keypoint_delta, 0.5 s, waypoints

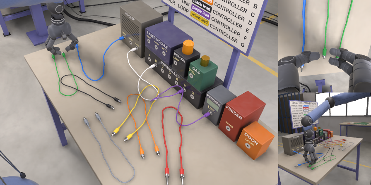R -391 839 1152, -8 100 6, -91 -5 -42, 25, tips 0 -25 159, 15 23 160, -15 23 160. Base. Camera 874, 0 70 71, 100 0 0

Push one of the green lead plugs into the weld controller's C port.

R499529499500500499500499500t500500500i500501500m500500500 B500500500
